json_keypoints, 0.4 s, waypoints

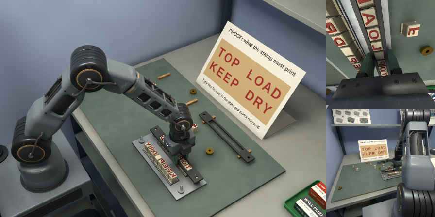R 479 -174 57, 0 1 -100, 100 -1 0, 35. Base. Camera -12 -851 1070, 39 62 -69, 84 -54 0
{"arm": {"points": [479.0, -175.1, 176.9, 451.7, -173.7, 56.8, 506.8, -173.9, 57.0]}, "base": [0.0, 0.0, 0.000]}

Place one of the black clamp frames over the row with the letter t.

{"arm": {"points": [478.8, -175.2, 172.2, 469.1, -173.8, 52.2, 489.2, -173.9, 52.2]}}
